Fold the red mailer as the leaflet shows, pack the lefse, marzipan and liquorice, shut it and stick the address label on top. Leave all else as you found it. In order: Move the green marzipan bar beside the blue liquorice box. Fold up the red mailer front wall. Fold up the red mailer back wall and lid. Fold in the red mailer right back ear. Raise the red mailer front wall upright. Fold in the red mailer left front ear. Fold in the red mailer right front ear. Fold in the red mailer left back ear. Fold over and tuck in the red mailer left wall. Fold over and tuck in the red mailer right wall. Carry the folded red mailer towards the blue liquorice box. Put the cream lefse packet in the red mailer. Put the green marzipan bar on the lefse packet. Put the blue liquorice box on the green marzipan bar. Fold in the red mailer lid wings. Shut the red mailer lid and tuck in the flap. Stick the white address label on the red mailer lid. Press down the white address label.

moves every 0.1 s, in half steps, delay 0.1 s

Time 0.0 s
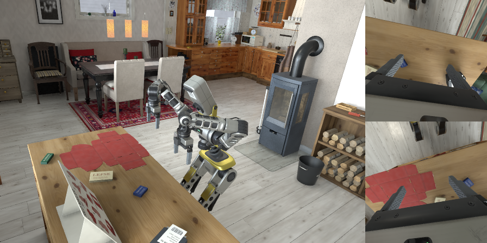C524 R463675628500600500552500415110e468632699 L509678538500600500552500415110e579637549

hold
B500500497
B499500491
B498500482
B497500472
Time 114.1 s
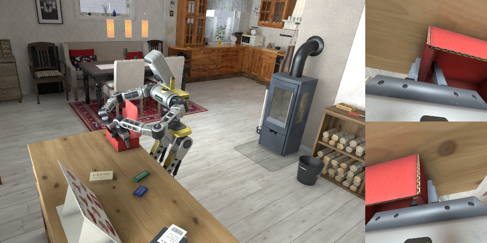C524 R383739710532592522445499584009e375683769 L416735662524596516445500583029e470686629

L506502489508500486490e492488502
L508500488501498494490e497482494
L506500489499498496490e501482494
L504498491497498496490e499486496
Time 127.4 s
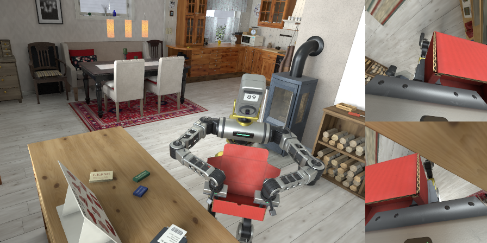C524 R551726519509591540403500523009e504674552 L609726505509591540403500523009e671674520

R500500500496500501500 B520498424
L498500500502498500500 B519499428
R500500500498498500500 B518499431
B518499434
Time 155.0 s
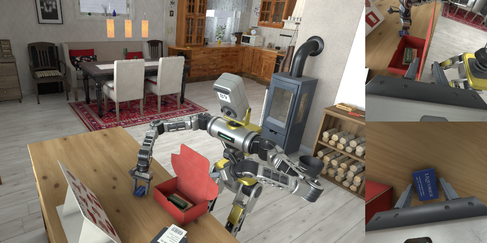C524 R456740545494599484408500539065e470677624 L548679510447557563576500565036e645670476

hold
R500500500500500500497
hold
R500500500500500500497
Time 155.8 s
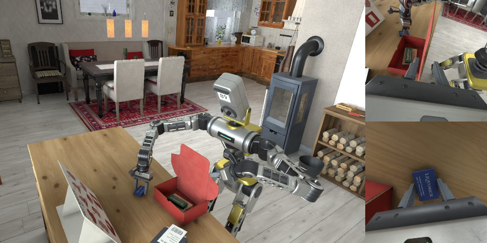C524 R456740545494599484408500539053e470677624 L548679510447557563576500565036e645670476

hold
R500500500500500500497
hold
R500498500
R500492500500500500497
R500480500
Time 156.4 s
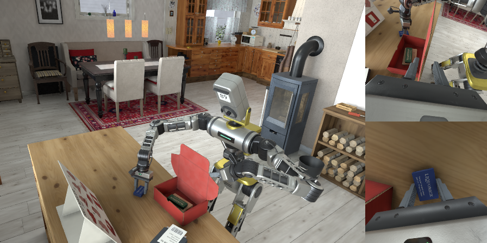C524 R456740545494599484408500538049e470677624 L548679510447557563576500565036e645670476

R500452500
R500432500
R500450500
hold
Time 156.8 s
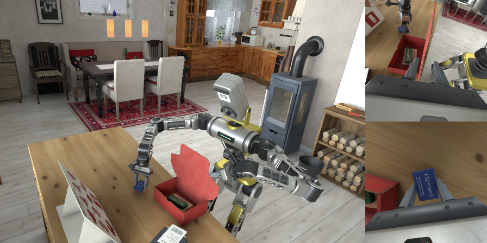C524 R456729545493598484408500538049e470674625 L548679510447557563576500565036e645670475

R498500500
hold
R504492497500498500500
R524456487500484500500
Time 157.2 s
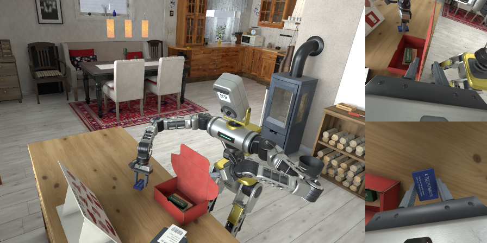C524 R456729545494599484408500538049e470673625 L548679510447557563576500565036e645670475

R550420476500464500500e497460482
R573414465500448500500e499462472
R588432460500438500500e502476459
R597462455500430500500e505486452
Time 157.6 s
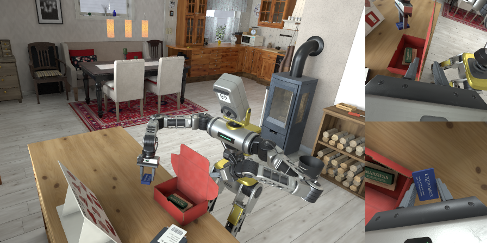C524 R467714539498598483400500510049e469667621 L548679510447557563576500565036e645671475

R603488453500426500500
R605500451500424500500
R605506451500424500500
R603518453500426498500
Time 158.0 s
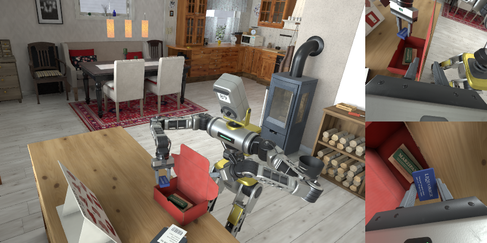C524 R490711529507599485410500455049e471665609 L548679510447557563576500565036e645671475

R594536459500432498500
R562570474500454500500
R528596488500480500500
R507580497
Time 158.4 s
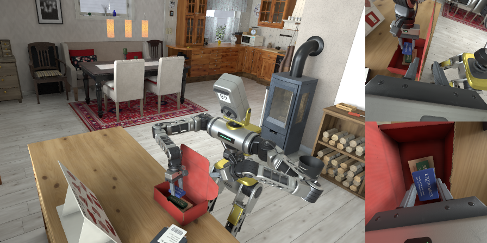C524 R507722521513599490436500423049e476670596 L548679510447557563576500565036e645671475

R500544500
R498518500498500500500
R498510500498500500512
R498504500500500500500
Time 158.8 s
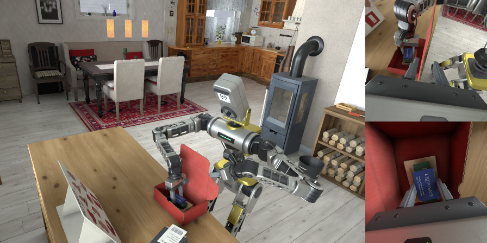C524 R507731521514598489437500422049e477676596 L548679510447557563576500565036e645671475

hold
hold
R500494500
R500474500
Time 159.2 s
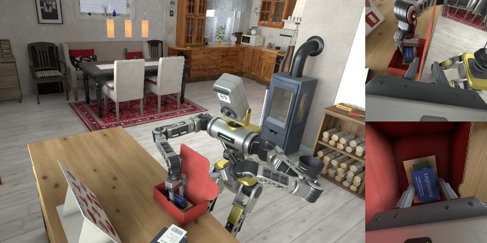C524 R507732521514598489437500422061e477676596 L548679510447557563576500565036e645671475

R500450500
R500424500
R500412500
R500440500
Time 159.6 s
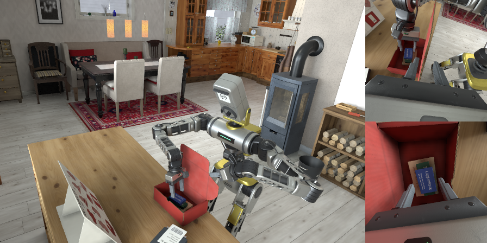C524 R507719521514598489437500422061e476671596 L548679510447557563576500565036e645671475

hold
R500500500
hold
R497498505500500500493
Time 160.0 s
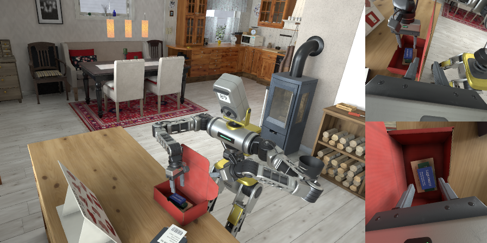C524 R507714521514598489437500422061e476668595 L548679510447557563576500565036e645671475

R474480525495500495500
R449462551490502490491
R426472571487502486500
R418492581487502484491
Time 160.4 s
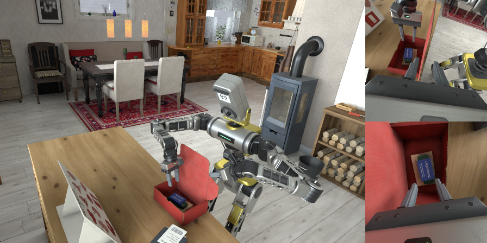C524 R499709529518597484436499423045e473667604 L548679510447557563576500565036e645671475

R415504584485502485500
R413506586485502485491
R413506586485502485500
R415504586484504483491e514504603
